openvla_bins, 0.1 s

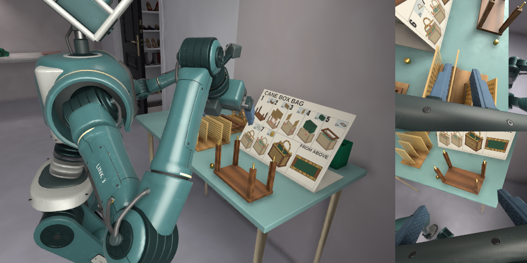R 69 -40 601, 30 41 86, 89 19 -41, 110. L 70 -127 1175, 36 90 -25, -84 20 -50, 30. Base. Camera 1321, 2 -92 -40

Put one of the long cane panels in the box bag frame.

128 128 128 128 128 128 255 129 135 131 128 128 128 69 128 128 128
